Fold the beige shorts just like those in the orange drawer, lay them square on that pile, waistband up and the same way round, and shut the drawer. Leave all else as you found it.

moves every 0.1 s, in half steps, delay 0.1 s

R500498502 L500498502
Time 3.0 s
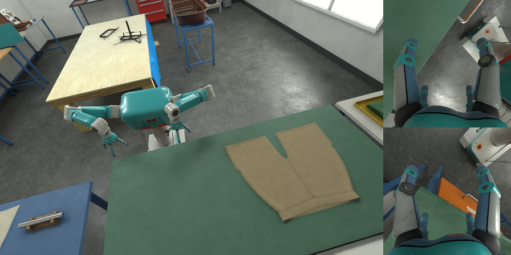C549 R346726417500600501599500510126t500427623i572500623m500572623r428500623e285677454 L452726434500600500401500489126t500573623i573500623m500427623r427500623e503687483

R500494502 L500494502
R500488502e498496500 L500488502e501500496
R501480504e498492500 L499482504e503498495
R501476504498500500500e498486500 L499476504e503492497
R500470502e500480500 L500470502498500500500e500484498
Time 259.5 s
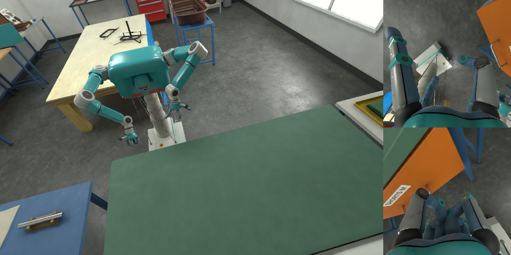C549 R363756432515578439474563573000t500491574i510500560m500502566r490500560e312657463 L451722474500600500535500406053t500534623i593500612m500467623r408500612e495632517

R477454542525502505500t500506535i503500462r495500460
R478454540525500507500t500506534i502500461r494500461
R478456538525500507500t500504534i502500463r496500461
R480452529525500505500t500506535i503500462r496500459e480450516
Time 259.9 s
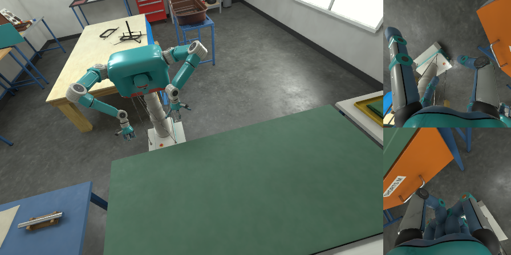C549 R358748441511588454472547584000t500491574i510500560m500502566r490500560e306645464 L451722474501600500535500406053t500534623i593500612m500467623r408500612e495631517

R483450523525500505500t500504535i502500461r494500461e474456517
R486450520525500507500t500505534i502500463r497500461e476456518
R487448516525500507500t500507533i503500462r496500459e484458517
R486452518525502505500t500504535i504500463r494500461
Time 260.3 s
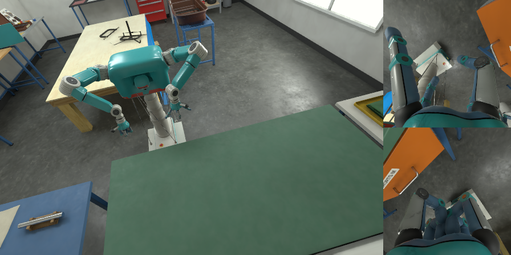C549 R354738446507595471470530591000t500490574i510500560m500502566r490500560e301635468 L451722474500600500535500406053t500534623i593500612m500467623r408500612e495632517

R484450517525502505500t500506535i502500463r497500461
R484450517527500507500t500507533i503500461r496500459
R486450518527500507500t500506534i504500463r496500461
R489458516524500505500t500506535i502500463r495500460
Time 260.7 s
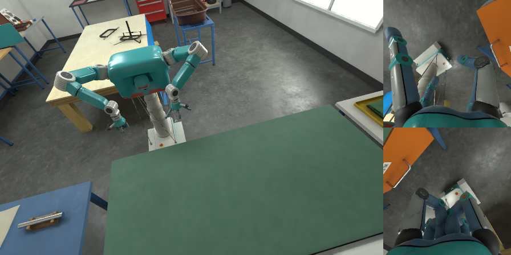C549 R351728450502599490469510595000t500491574i510500560m500502566r490500560e296629471 L451722474501600500535500406053t500534623i593500612m500467623r408500612e495632517

R492474511t500505536i503500461r494500461
R497490505504500501500t500506534i504500463r496500461
Rt500503536i502500463r496500459
Rt500505536i503500461r494500461
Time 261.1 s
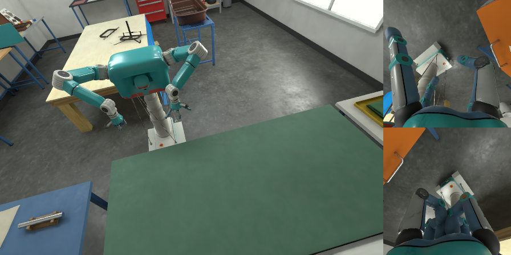C549 R350722452500600500469500595000t500491574i510500560m500502566r490500560e293628472 L451722474501600500535500406053t500534623i593500612m500467623r408500612e495632517

Rt500506534i499500464m500501451r496500462
Rt500495541i489500477m500489462r509500472
Rt500477548i472500509m500472496r528500503
Rt500453549i491500551m500490538r514500545
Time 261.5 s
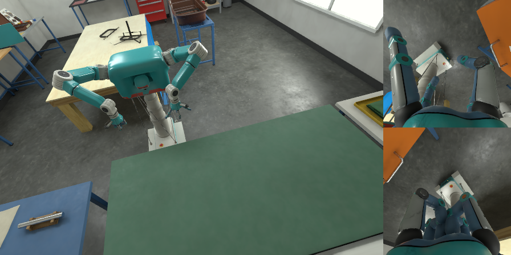C549 R350722452500600500469500595000t500490575i510500560m500502566r490500560e293628472 L451722474501600500535500406053t500534623i593500612m500467623r408500612e495632517

Rt500444542i540500571m500536559r470500570
Rt500454506i568500555m500582543r433500556
Rt500477498i566500549m500580522r433500549
Rt500489499m500550500r432500548
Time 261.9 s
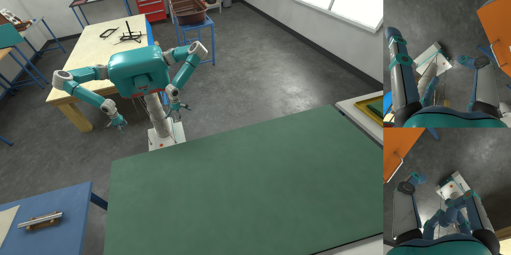C549 R350722452500600500469500595067t500439622i506500576m500520622r494500575e293628472 L451722474500600500535500406053t500534623i593500612m500467623r408500612e495632517

Ri567500548m500522495r431500547
Ri568500547r437500550
Rt500499501i569500547m500505500r431500548
Rm500502500r435500549
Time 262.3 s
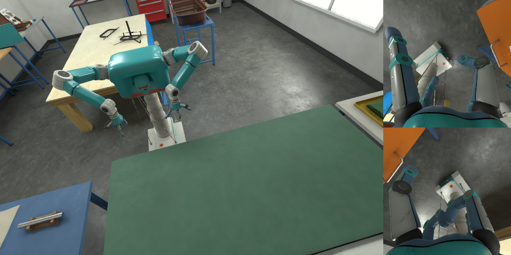C549 R350722452500600500469500595126t500428621i506500576m500571622r494500576e293628472 L451722474501600500535500406053t500534623i593500612m500467623r408500612e495632517

Rr438500551
Ri563500550r434500549
Rr433500548
Ri565500549m500500501r432500548
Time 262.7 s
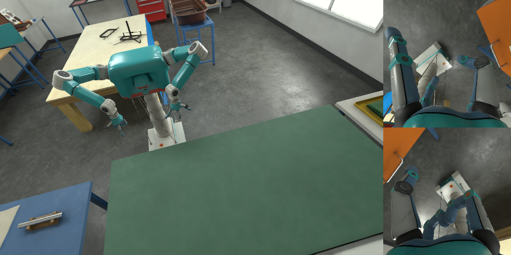C549 R350722452500600500469500595126t500428622i506500576m500573622r494500576e293628472 L451722474501600500535500406053t500534623i593500612m500467623r408500612e495632517

Rr439500551
Rt500500501r433500548
Rr436500550
Ri567500548r439500551
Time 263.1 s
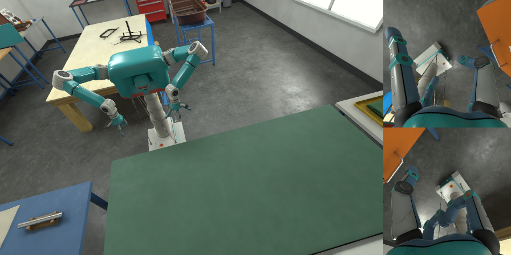C549 R350722452500600500469500595126t500428622i506500576m500573623r494500576e293628472 L451722474500600500535500406053t500534623i593500612m500467623r408500612e495632517

Ri568500547r436500549
Rr439500551
Rr434500549
Ri561500550r437500550
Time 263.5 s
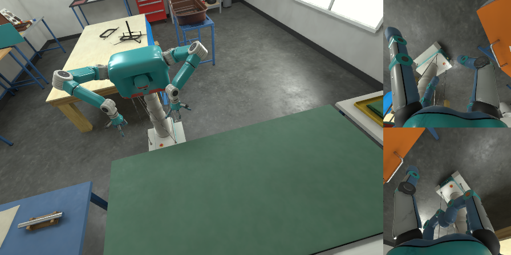C549 R350722452500600500469500595126t500428623i506500576m500573623r494500576e293628472 L451722474500600500535500406053t500534623i593500612m500467623r408500612e495632517

Ri562500550r440500551
Ri563500549r437500550
hold
Ri564500549r436500550
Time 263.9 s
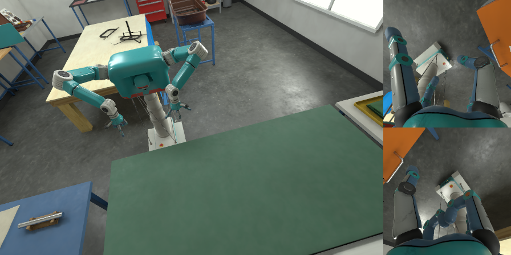C549 R350722452500600500469500595126t500428623i506500576m500573623r494500576e293628472 L451722474501600500535500406053t500534623i593500612m500467623r408500612e495632517

Ri565500549r434500549
Ri566500548
hold
Ri567500548r441500551
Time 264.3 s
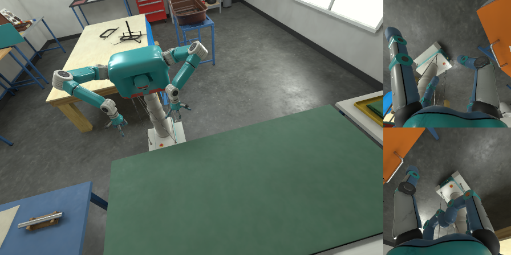C549 R350722452500600500469500595126t500428623i506500576m500573623r494500576e293628472 L451722474501600500535500406053t500534623i593500612m500467623r408500612e495632517

Ri560500551r440500551
Rr439500551
Ri562500550
Rr438500551 Lt500507500m500493500
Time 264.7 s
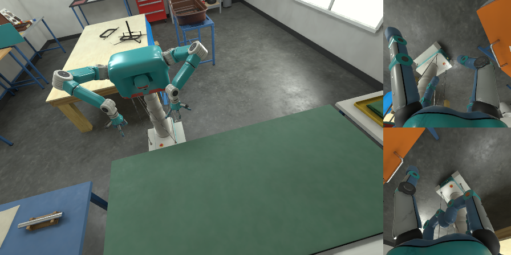C549 R350722452500600500469500595126t500428623i506500576m500573623r494500576e293628472 L451722474500600500535500406053t500534623i593500612m500467623r408500612e495632517

Ri559500551 Lt500515500m500484500
Ri564500549r436500550 Lt500522500m500477500
Ri561500550r436500549 Lt500527500m500473500
Ri558500551r435500549 Lt500525501m500474500
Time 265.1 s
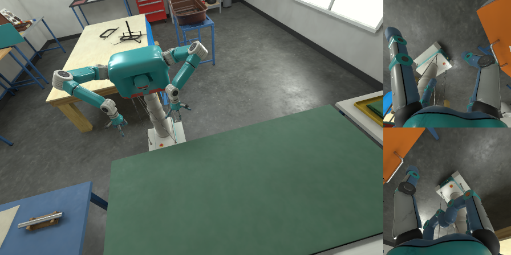C549 R350722452500600500469500595126t500428623i506500576m500573623r494500576e293628472 L451722474500600500535500406079t500547623i593500612m500455624r408500612e495632517

Ri559500551r442500552 Lt500515500m500481499
Ri560500551 Lt500507500
Ri561500551 Lt500504499
Ri562500550 Lt500502499
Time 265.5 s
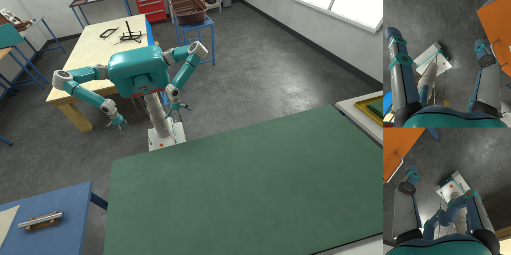C549 R350722452500600500469500595126t500428623i507500576m500573623r495500576e293628472 L451722474501600500535500406126t500570624i593500612m500428623r408500612e495632517

Ri563500549
Ri557500552
Ri559500551
Ri560500551
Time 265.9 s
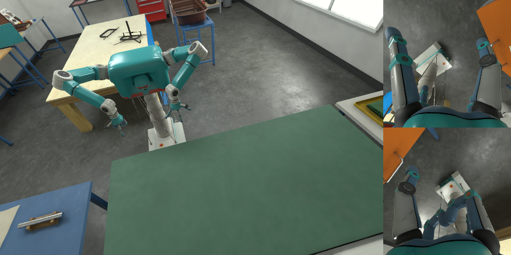C549 R350722452500600500469500595126t500428623i507500576m500573623r495500576e293628472 L451722474500600500535500406126t500572623i593500612m500428623r408500612e495632517

Ri561500551
Ri563500549
Ri564500549
Ri557500552
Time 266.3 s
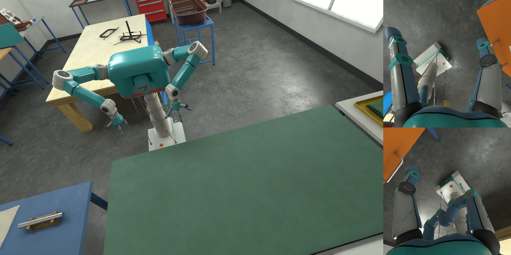C549 R350722452500600500469500595126t500428623i507500576m500573623r495500576e293628472 L451722474500600500535500406126t500572623i593500612m500428623r408500612e495632517

Ri559500551
Ri560500551
Ri562500550
Ri563500549 L499496504
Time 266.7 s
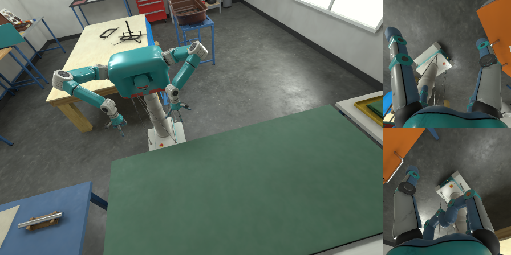C549 R350722452500600500469500595126t500428623i507500576m500573623r495500576e293628472 L451722474501600500535500406126t500572623i593500612m500428623r408500612e495632517

Ri557500552
Ri559500551
Ri560500551
Ri561500551
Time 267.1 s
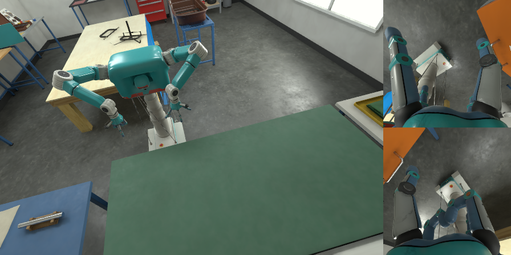C549 R350722452500600500469500595126t500428623i507500576m500573623r495500576e293628472 L451722475501600500535500406126t500572623i593500612m500428623r408500612e495632517

Ri563500549
Ri564500549
Ri557500552
Ri559500551
Ri561500549
Ri563500549
Ri557500552
Ri559500551
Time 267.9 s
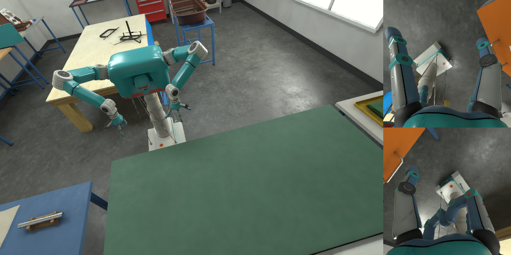C549 R350722452500600500469500595126t500428623i508500576m500573623r496500576e293628472 L451722475500600500535500406126t500572623i593500612m500428623r408500612e495632517

Ri561500549
Ri563500549
Ri557500552
Ri559500551r438500551
Rt500499500i528500550r471500551
Ri498500526r503500524
Ri493500499r505500501
Rr502500504
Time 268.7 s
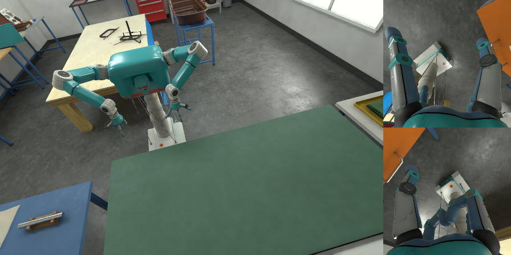C549 R350722452500600500469500595126t500427623i508500576m500573623r496500576e293628472 L451722475501600500535500406126t500572623i593500612m500428623r408500612e495632517

Ri493500499r502500504
Ri495500499r501500504
Ri495500499r500500505
Ri495500499r500500504
Ri495500499r500500504
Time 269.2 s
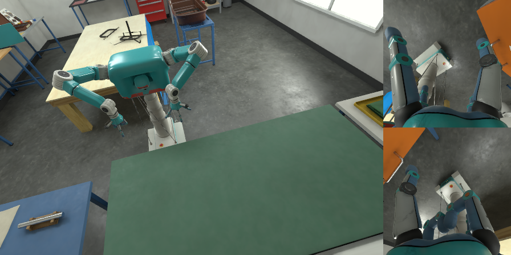C549 R350722452500600500469500595126t500427623i505500569m500573623r493500569e293628472 L451722475500600500535500406126t500572623i593500612m500428623r408500612e495632517

Ri496500499r500500504
Ri496500499r500500504
Ri496500499r500500504
Ri496500499r500500504
Rt500498499i496500501m500501500r501500506
Rt500492497i497500523m500507497r502500525
Rt500481489i526500553m500519489r478500551
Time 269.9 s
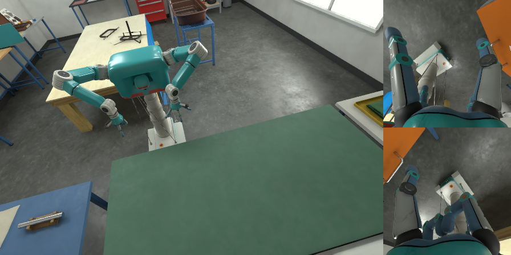C549 R350722452500600500469500595126t500426623i502500567m500573623r490500567e293628472 L451722475500600500535500406126t500572623i593500612m500428623r408500612e495632517

Rt500475481i574500552m500527480r438500552
Rt500477480i601500527m500525479r405500526
Rt500485485i598500529m500516484r405500526
Ri601500526r408500529
